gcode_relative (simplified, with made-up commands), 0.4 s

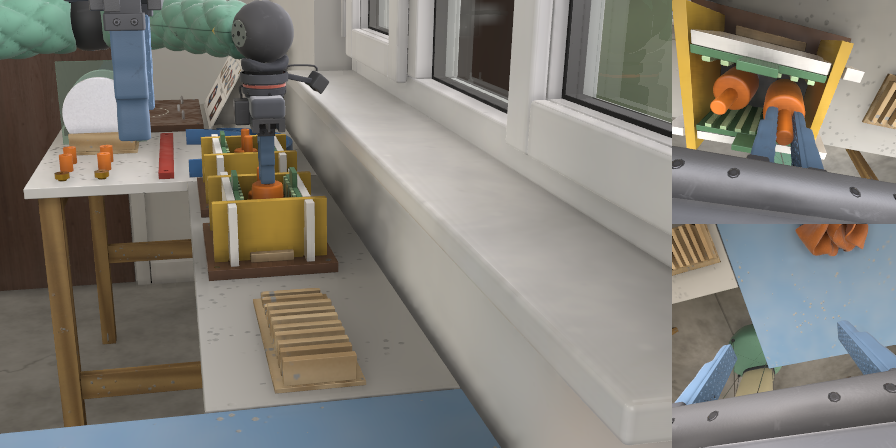R 617 -408 338, 0 0 -100, 0 -100 0, 110. L 768 171 135, 0 0 -100, 0 -100 0, 15. Base. Camera 650 -1039 445, 17 94 -31, 98 -18 0

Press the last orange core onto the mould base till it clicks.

T2 G91 G1 X-1.0 Y-0.1 Z-20.1 A0.0 B0.0 C0.0 S0.0
